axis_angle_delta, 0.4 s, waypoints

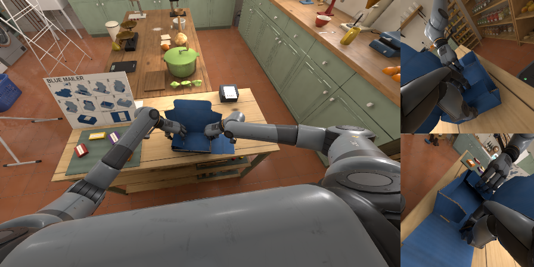R 489 -126 803, 12 -4 -99, 24 97 -1, 0, tips 16 37 123, 24 48 124, 6 51 124, -13 54 121. L 496 68 843, 1 -6 -100, 9 99 -6, 48, tips 17 -15 124, 26 -79 125, 6 -80 124, -15 -78 121. Head -8 59. Camera 113 -11 1493, 52 -7 -85, -14 -99 0

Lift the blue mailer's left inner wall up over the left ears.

right position: 0.1 0.1 -0.6; rotation: -0.69 0.54 -0.49 0.2; thumb: 0.7 3.7 -2.0; index: -0.2 -2.2 -1.2; middle: 0.0 -1.2 -0.7; ring: 0.0 -0.5 -0.2
left position: -0.2 0.5 0.7; rotation: 0.95 0.13 0.29 3.6; gripper: 4.6; thumb: 0.0 0.0 0.0; index: 0.0 -0.1 0.0; middle: 0.0 0.4 0.4; ring: 0.0 0.0 0.0
